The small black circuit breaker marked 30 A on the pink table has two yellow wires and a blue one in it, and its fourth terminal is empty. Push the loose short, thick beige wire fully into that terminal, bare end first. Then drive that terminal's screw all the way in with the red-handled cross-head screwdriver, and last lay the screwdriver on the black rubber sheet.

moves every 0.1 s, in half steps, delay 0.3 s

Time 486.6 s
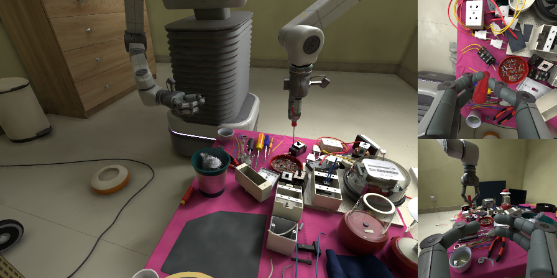C533 R489578426588500452452500412021t500480629i512518630m488519630e408540538 L568585411510599506472509404003t500508643i512487645m488489646e630469443

L503514503501524499500
hold
hold
hold
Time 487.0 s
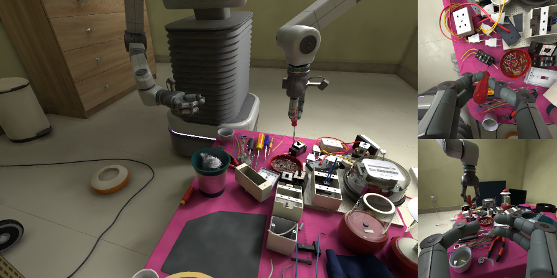C533 R489578426588500452452500412021t500480629i512518630m488519630e408540538 L567585412513599505449511415003t500508643i512487645m488489646e630470444

hold
L506504503
L506494503500500503500
L508490500501500507500
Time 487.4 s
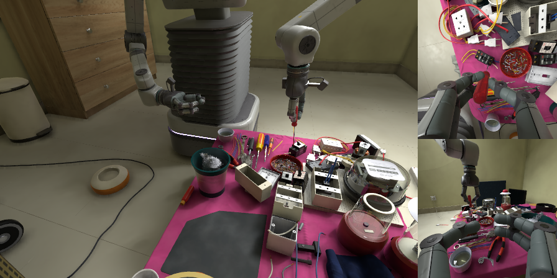C533 R489578426588500452452500412021t500480629i512518630m488519630e408540538 L567585411513599506447512416003t500508643i512487645m488489646e629471444

L511484498502500514500
L517484495505500520500
L522490494506500524500
L513496496
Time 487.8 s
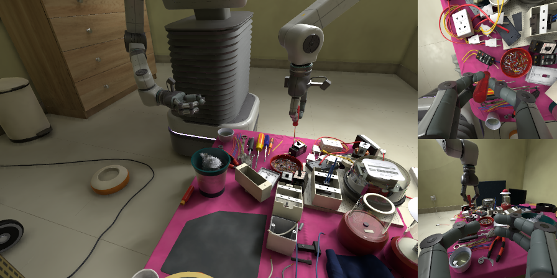C533 R490578426588500452452500412021t500480629i512518630m488519630e408540538 L569584411510599507447511416003t500508643i512488645m488489646e630468443

hold
hold
L499496501
hold
